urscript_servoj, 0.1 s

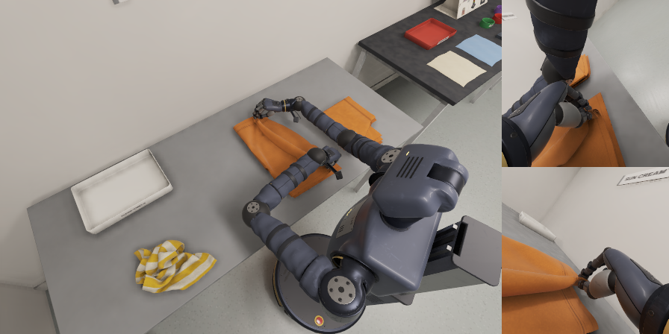R joints 39 36 -12 50 117 -55 -86, 706 -354 851, 56 47 -68, 52 44 73, 1, tips 15 36 124, 21 51 126, 9 54 127, -13 47 122, -28 49 109. L joints 74 -11 -91 94 75 -48 -1, 269 -285 869, -3 -14 -99, 27 95 -14, 0, tips 14 -40 125, 20 -54 126, 3 -54 125, -12 -48 122, -28 -50 109. Torso joints 624. Base. Camera 226 391 1817, 29 -42 -86, -82 -57 0
servoj([0.6821, 0.6220, -0.2020, 0.8675, 2.0491, -0.9625, -1.5023]) # right
rq_move(252) # right
set_thumb([0.015, 0.036, 0.124]) # right
set_index([0.021, 0.051, 0.126]) # right
set_middle([0.009, 0.054, 0.127]) # right
set_ring([-0.013, 0.047, 0.122]) # right
set_little([-0.028, 0.049, 0.109]) # right
servoj([1.2859, -0.1948, -1.5841, 1.6376, 1.3075, -0.8453, -0.0257]) # left
rq_move(255) # left
set_thumb([0.014, -0.040, 0.125]) # left
set_index([0.020, -0.054, 0.126]) # left
set_middle([0.003, -0.054, 0.125]) # left
set_ring([-0.012, -0.048, 0.122]) # left
set_little([-0.028, -0.050, 0.109]) # left
set_torso([0.624])
set_base([0.000, 0.000, 0.0000])

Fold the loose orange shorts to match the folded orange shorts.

servoj([0.6806, 0.6253, -0.2046, 0.8614, 2.0443, -0.9661, -1.5053]) # right
rq_move(255) # right
set_thumb([0.021, 0.074, 0.104]) # right
set_index([0.019, 0.027, 0.114]) # right
set_middle([0.005, 0.039, 0.119]) # right
set_ring([-0.012, 0.047, 0.121]) # right
servoj([1.2687, -0.2096, -1.6002, 1.6194, 1.2908, -0.8332, -0.0262]) # left
set_thumb([0.020, -0.081, 0.101]) # left
set_index([0.019, -0.033, 0.115]) # left
set_middle([0.005, -0.042, 0.119]) # left
set_ring([-0.012, -0.047, 0.121]) # left
set_base([0.000, 0.000, -0.0002])
